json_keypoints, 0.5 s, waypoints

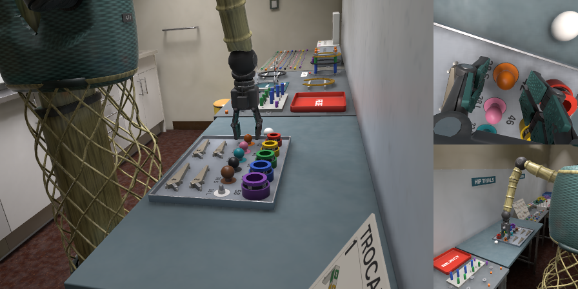R 620 -71 49, 0 0 -100, 100 7 0, 55. Base. Camera 919 -1125 431, -34 87 -35, 94 33 -9
{"arm": {"points": [619.6, -70.2, 168.8, 582.1, -73.0, 48.8, 657.2, -68.1, 48.9]}, "base": [0.0, 0.0, 0.000]}

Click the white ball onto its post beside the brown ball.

{"arm": {"points": [640.1, -30.4, 201.9, 602.5, -32.9, 81.9, 677.7, -28.5, 81.9]}, "base": [0.1, 0.0, 0.001]}
